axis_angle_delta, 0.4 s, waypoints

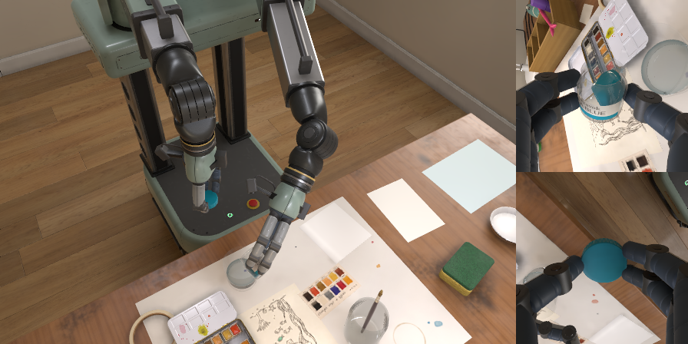R 534 -243 119, 0 0 -100, -78 63 0, 32, tips 0 -25 145, 12 25 146, -12 25 146. L 701 -225 105, 37 -74 -56, -55 32 -77, 35, tips 0 26 145, 12 -26 147, -12 -26 147. Camera 1035 -422 798, -56 33 -76, 51 86 0

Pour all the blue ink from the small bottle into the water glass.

right gripper: 1.8; thumb: 0.0 1.4 -0.5; index: 0.0 -1.2 -0.3; middle: 0.0 -1.1 -0.3
left position: 0.0 -0.5 0.0; rotation: 0.26 -0.81 -0.54 15.8; gripper: 2.0; thumb: 0.0 -2.5 -1.0; index: 0.0 2.1 -0.7; middle: 0.0 2.1 -0.7
